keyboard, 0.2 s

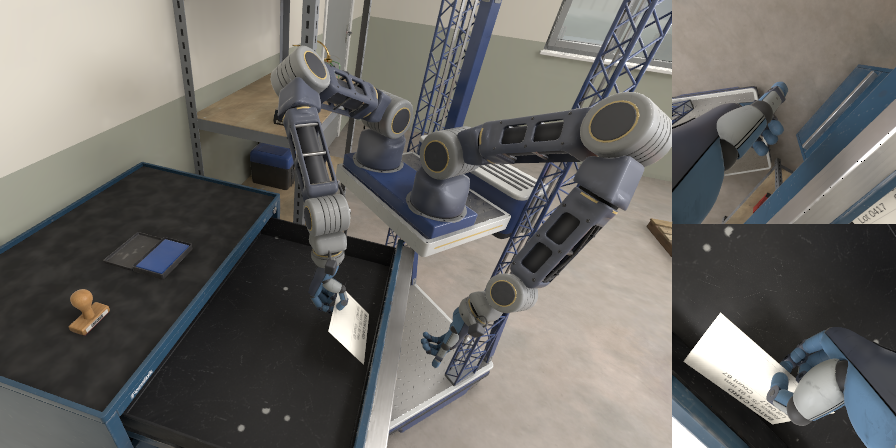R 72 596 525, 67 69 -27, -69 71 11, 0, tips 15 36 89, 16 45 91, 5 37 54, -9 35 49. L 246 638 508, -89 38 25, -36 -93 10, 0, tips 54 -80 67, 19 -68 88, 4 -70 93, -11 -66 89. Camera 703, 6 58 81, 99 -10 0

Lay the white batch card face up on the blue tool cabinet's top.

R> a2 r3 w1
